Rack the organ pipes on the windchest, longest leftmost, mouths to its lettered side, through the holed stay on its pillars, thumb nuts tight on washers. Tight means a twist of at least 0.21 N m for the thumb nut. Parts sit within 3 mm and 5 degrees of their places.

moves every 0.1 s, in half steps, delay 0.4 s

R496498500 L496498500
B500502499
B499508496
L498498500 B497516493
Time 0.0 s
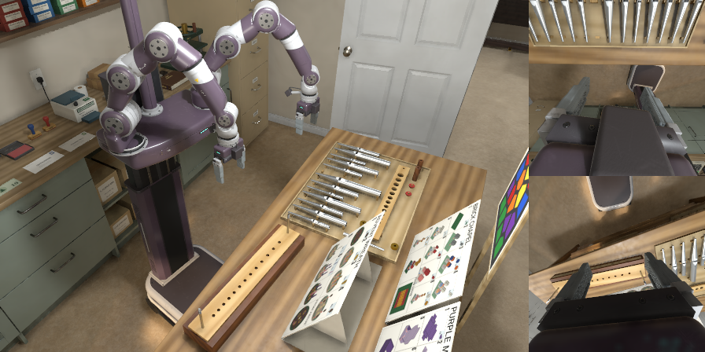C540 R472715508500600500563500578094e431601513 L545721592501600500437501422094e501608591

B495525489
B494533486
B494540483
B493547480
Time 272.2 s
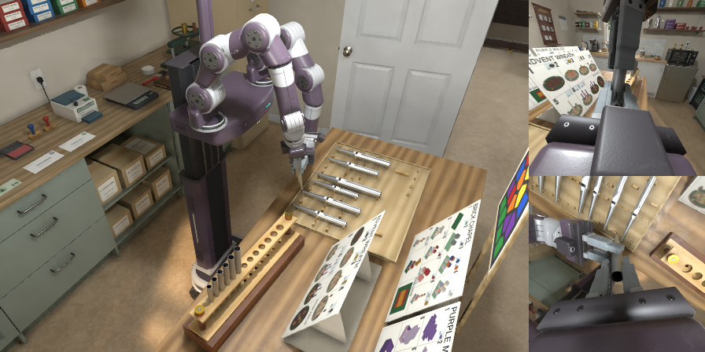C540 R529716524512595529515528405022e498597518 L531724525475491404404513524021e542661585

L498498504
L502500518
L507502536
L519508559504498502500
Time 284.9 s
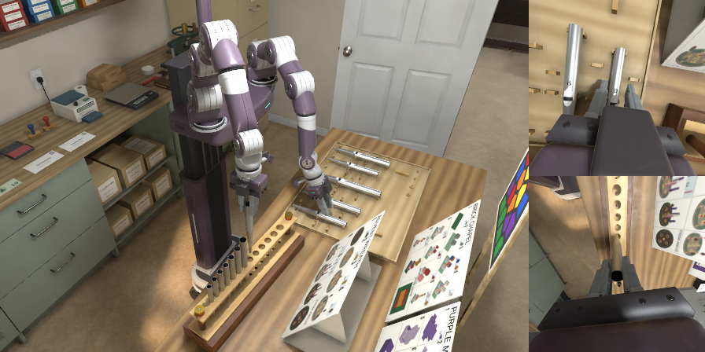C540 R489703448497600495590501456022e472593495 L564772521538590479452500412033e531655556

hold
R498514502 L498514502
R498534502 L496530504
R500556504 L496540504
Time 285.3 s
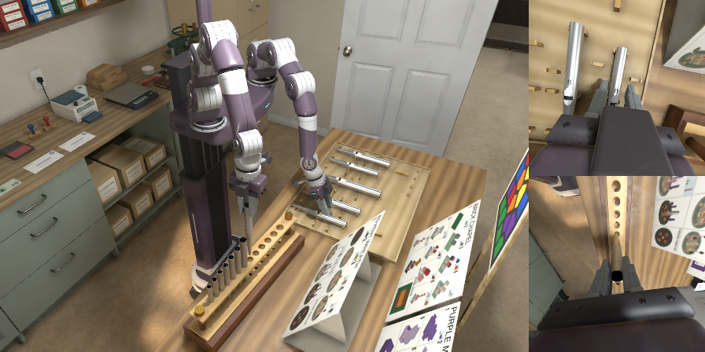C540 R489703449497600494590500457022e472593495 L564772522537590479452500412033e531655555

R500570502498500500500 L498540502
R500574502 L498534502
R498566502 L498524502
R498548504
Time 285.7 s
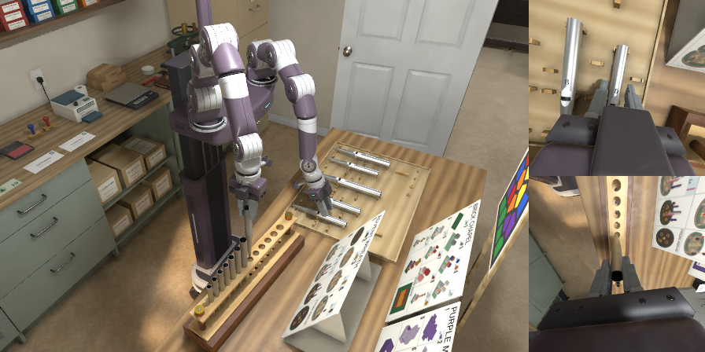C540 R489706448497600494590500457022e473595493 L564775522537591479452500412033e531658555

R499530506 L498502504
R499520506
R500516504
hold
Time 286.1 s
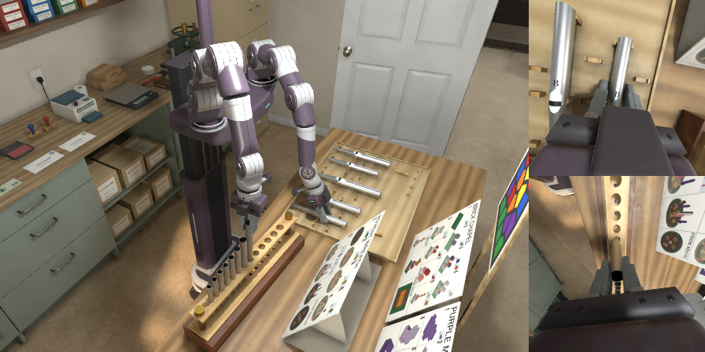C540 R489721448497600494590501457022e476604485 L564783521537591480452500412033e531665555

R500502502
R498498504
hold
hold
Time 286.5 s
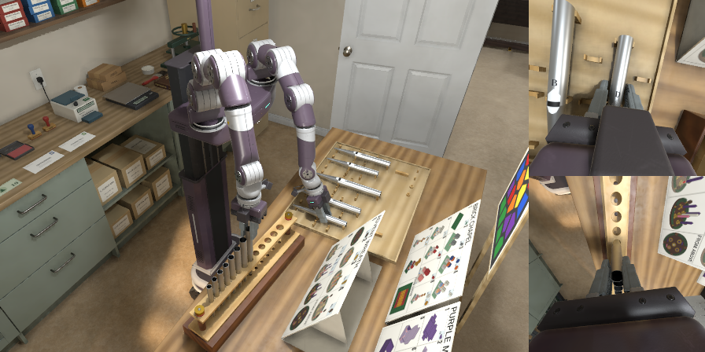C540 R489728448497600493590500457022e477608483 L563783522537590479452500413033e531666555

R498500504
R498502504500500500517 L500498502500500500483
R498502504
hold
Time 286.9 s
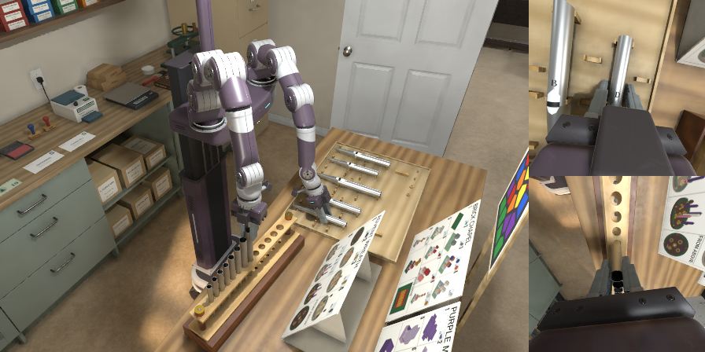C540 R489728448497600493590500457022e477608483 L563783522537590479452500413033e531666555

hold
R500496502 L498494502
R500482502 L498482502500500500504
R503464508502502500500 L498464502498500498500
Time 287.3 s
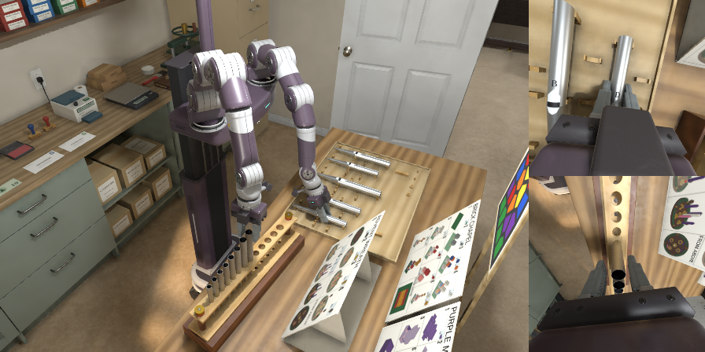C540 R489728448497600493590500457039e477609483 L564783521537590479452500413023e531666555

R513448531504510500500 L496440496494506497500
R525444556508520499500 L493422489487514491500
R537452581512530499500 L488412479477524486500
R546462596516538499509 L482414473468532481500
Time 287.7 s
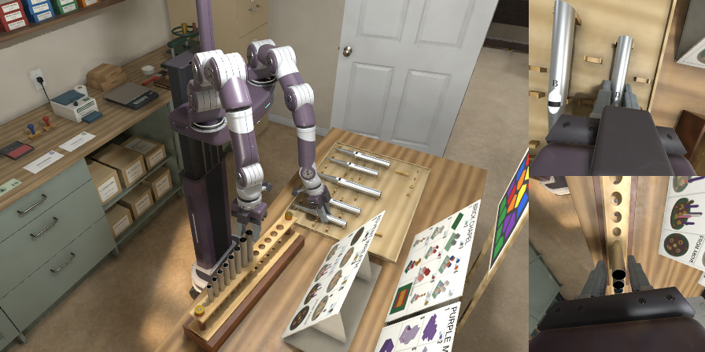C540 R489726448497600494590500457039e477607484 L564781521537590479452500413023e531663555

R551468604516540499500 L475416470464536479500
R553470604516540497500 L469420471462538479500
R553470604518540496500 L466422477462540479500
R551470602518540496500 L462426483462540479500
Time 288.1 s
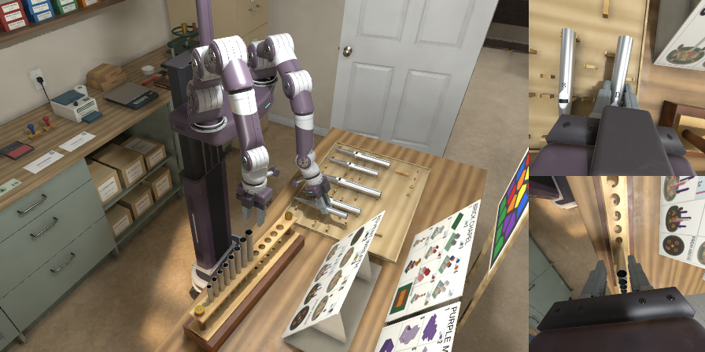C540 R495716460497600500582502443043e480598494 L562765518541584464441494420023e527651562

R551470604518540498500 L459428491462540479500
R553470604518540498500 L458432498462540479500
R553468604518540496500 L456436506460540477500
R553468602518540496500 L455440510460538477500
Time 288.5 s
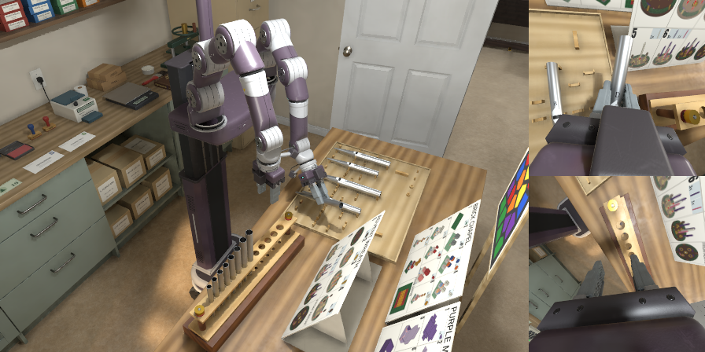C540 R506710481500599511562509422048e483593504 L555749512538564433420487442023e525645568

R551470598518538496500 L455446518460538479500
R546472588516536497500 L454450522460540479500
R536478567512528497500 L454458530462540477500
R522484544510518499500 L457464536462540477500
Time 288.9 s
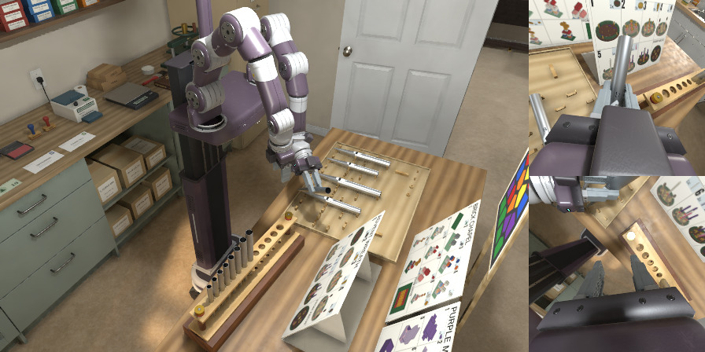C540 R517704502505598521538517409048e485589514 L546735512524539411405489469023e527646574

R510492523 L459474540462538481500
L465482537466534483500
R500498502 L475488530475524486500
L482492520483516489500
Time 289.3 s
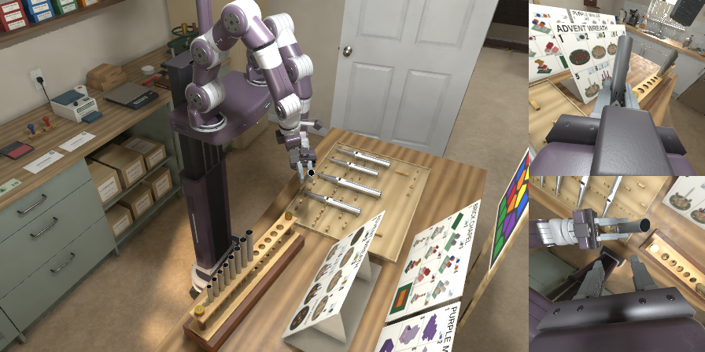C540 R526699517512596527517525405048e485586521 L537726517502512401400500498023e533652581

L489496511492508495500
L494498505496504498500
L498498502
hold
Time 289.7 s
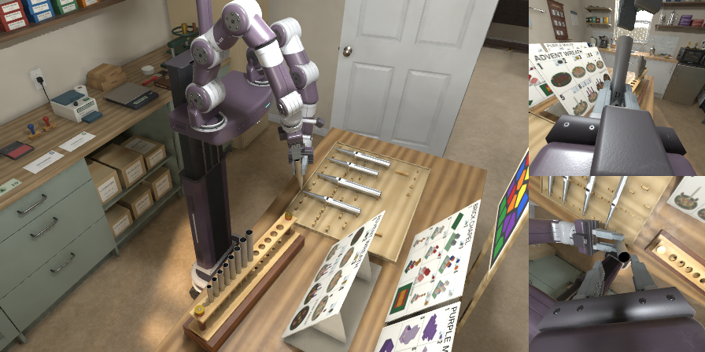C540 R527699519512595529515527405048e485586521 L531723524482492402402513517023e537660586

R498502502
R497514506
R495528510
R497540512
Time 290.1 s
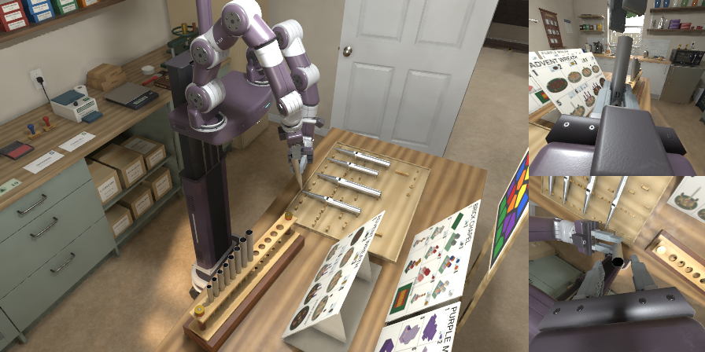C540 R527699519513595529515527405048e485586521 L530723524479490403403515520023e538661586

R501546514
R505540514
R505528512500500500461
R501514508
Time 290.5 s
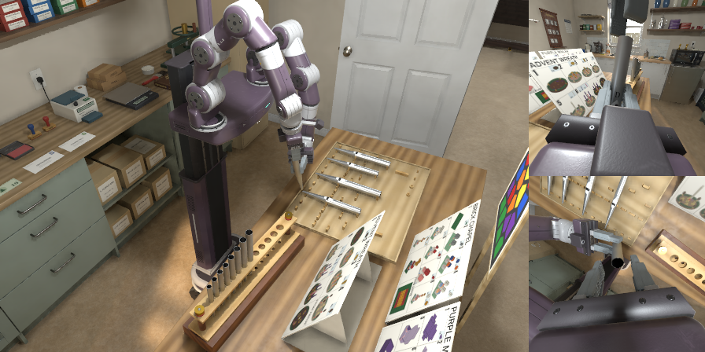C540 R527702520512595529515527405048e487588521 L530723525479490403403514520023e538661586

R498504504
hold
L498496502500500500515
hold
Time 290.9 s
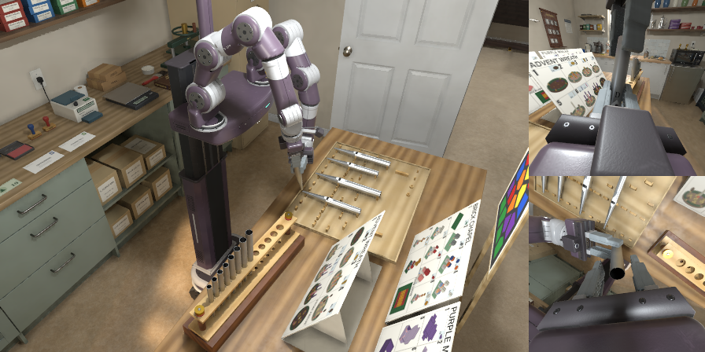C540 R528711522512595529515527405024e493593519 L530723524479490403403514520023e538661586

hold
hold
L498498504
L502500518
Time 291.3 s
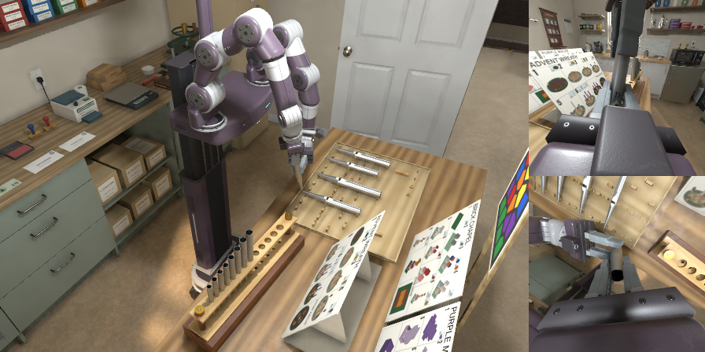C540 R527711523512595529515527405024e493593519 L530723525479490403403515520037e538661586

L507502536
L517508563502496502500
R496496500 L531516582506492505500
R487490493498494498500 L553530584517480511500e552498566
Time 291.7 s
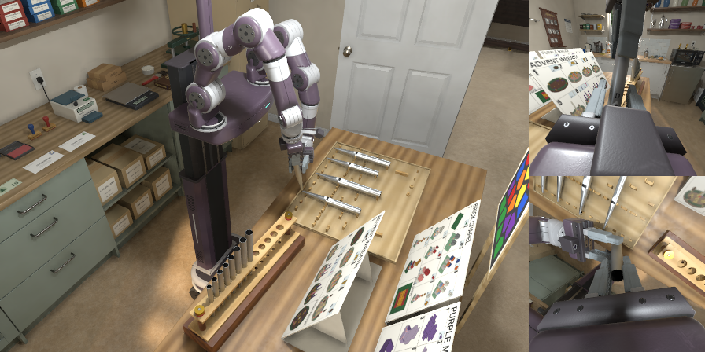C540 R528711522512595529515527405024e493593519 L531723526479490403403514520038e538660587

R472484480494488499500 L575544576530470518496
R452474458490478501500 L586552569536464523500
R437466439488470503500 L588556567538460523500
R429462422484460503500 L586556569540460523500
